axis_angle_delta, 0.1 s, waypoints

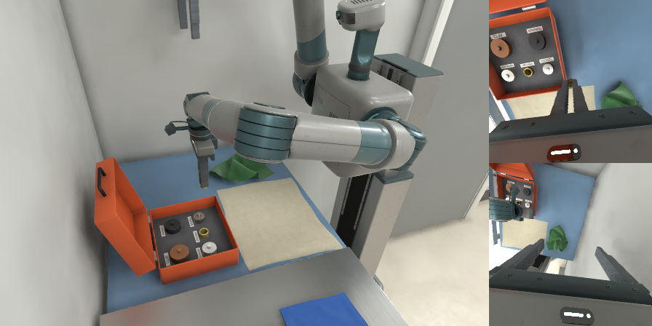R 503 -279 514, 0 0 -100, 9 -100 0, 128. L 535 -13 118, 0 0 -100, 1 -100 0, 11. Base. Camera 673 789 749, -26 -78 -57, -95 31 2

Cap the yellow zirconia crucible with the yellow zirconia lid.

right position: 0.0 0.0 0.0; rotation: -0.99 0.11 -0.09 0.1
left position: 2.5 10.2 -0.4; rotation: 0.81 0.53 0.25 0.4; gripper: 0.9
base: 0.1 0.0 -0.1
